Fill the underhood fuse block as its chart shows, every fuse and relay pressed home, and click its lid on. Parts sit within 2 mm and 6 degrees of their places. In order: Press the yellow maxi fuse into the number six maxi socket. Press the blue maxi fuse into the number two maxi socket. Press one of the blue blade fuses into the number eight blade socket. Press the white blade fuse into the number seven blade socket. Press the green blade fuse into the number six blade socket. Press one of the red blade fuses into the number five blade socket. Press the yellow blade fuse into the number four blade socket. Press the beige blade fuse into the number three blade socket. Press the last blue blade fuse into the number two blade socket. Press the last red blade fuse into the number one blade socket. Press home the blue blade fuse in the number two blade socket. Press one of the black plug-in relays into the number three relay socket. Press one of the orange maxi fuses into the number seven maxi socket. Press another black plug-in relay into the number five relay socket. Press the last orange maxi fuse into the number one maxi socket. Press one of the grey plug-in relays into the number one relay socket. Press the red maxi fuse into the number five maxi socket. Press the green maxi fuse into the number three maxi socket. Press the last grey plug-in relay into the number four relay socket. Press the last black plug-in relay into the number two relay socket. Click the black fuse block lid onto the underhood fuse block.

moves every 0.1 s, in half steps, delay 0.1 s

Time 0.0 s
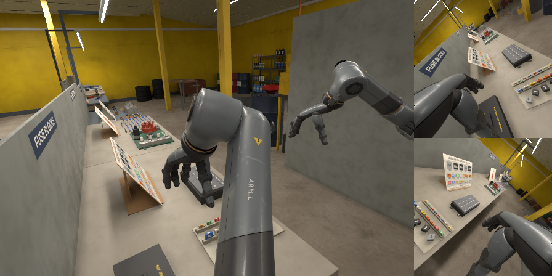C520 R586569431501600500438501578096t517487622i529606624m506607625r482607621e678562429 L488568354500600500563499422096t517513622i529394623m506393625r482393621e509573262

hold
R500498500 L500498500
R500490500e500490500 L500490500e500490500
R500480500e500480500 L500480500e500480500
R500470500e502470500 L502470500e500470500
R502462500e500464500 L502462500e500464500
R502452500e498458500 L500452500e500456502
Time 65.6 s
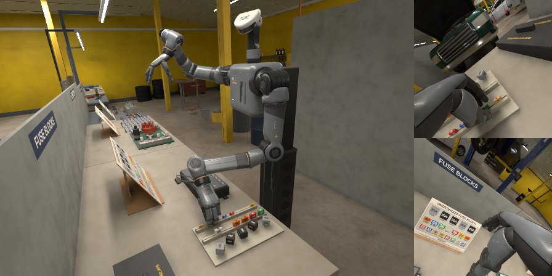C520 R435519539501600501404501471096t517487622i529606623m506607625r482607621e471512623 L493645419505599491454510588015t516469624i525437625m506437625r487459566e565596471

L500502498t500495500i499506500m500506500
Lt500495500i499506500m500506499
L500500500t500495500i499506500m500506500
Lt500499500m500503500
Lt503482493i499509496m500509495r500500499
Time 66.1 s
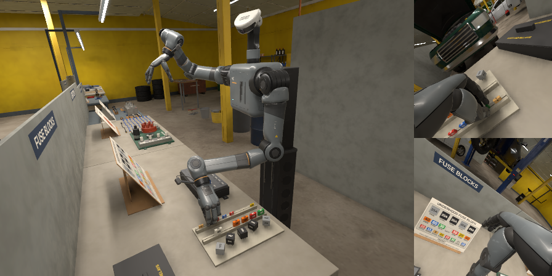C520 R435519539501600501404501471096t517487622i529606623m506607625r482607621e471512623 L493645419505599491454510588002t516463624i524444625m506445625r487459566e565596471

L500498500t506464481i499518491m500517489r500500497
L500486500t509453468i498524486m500523484
L500470500500502500500t508455470r500500497
L502452502500508500500t508455470i498526486m500524484r500500497e513498490
L501438510500516500500e523498487
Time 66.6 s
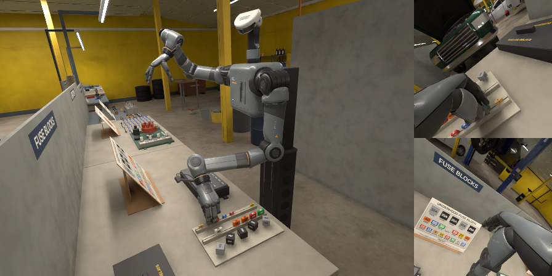C520 R435519539501600501404501471096t517487622i529606623m506607625r482607621e471512623 L493643419505600491454510588000t517460623i524445625m506446625r487459564e565596471

L500426536500532500500r500500497
L500426566500546500500
L499450599500552500500r500499497
L498478621500554500500e558494512
L497494631500556500500e553492506
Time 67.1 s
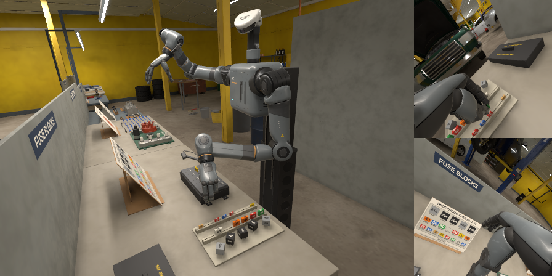C520 R435519539501600501404501471096t517487622i529606623m506607625r482607621e471512623 L493625432501600490485510598000t516460623i524445625m506446625r487459559e576596471

L497502631500556498500r500499498e546492501
L495504631500556500500e536492498
L495502631502556500500e526492495
L497502631502556500500e515494494
L495502631500556500500e505498493
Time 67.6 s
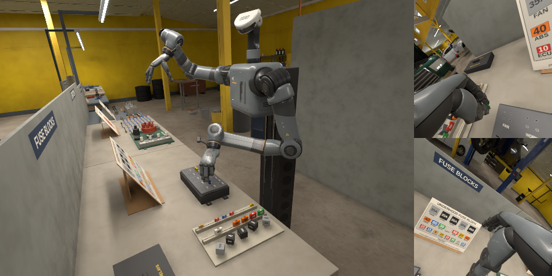C520 R435519539501600501404501471096t517487622i529606623m506607625r482607621e471512623 L491624467497599490535510593000t516460623i524445625m506446625r486458556e587593471

L495502631500556500500e495502494
L495504629502556500500e488502497
L496510619502552500500e484504498
L496516605502546500500e480504498
L497528577502538500500
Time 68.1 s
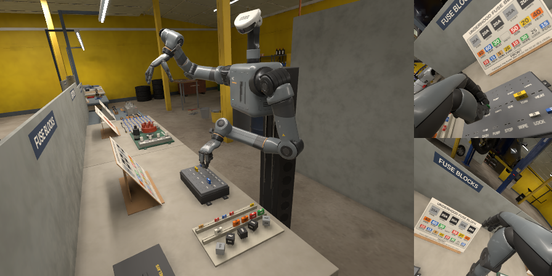C520 R435519539501600501404501471096t517487622i529606623m506607625r482607621e471512623 L490625501492599493576511564000t516460623i524445625m506446625r486458556e586594470

L498536549502528500500
L499538522502516500500
L499532506
L500518500
hold
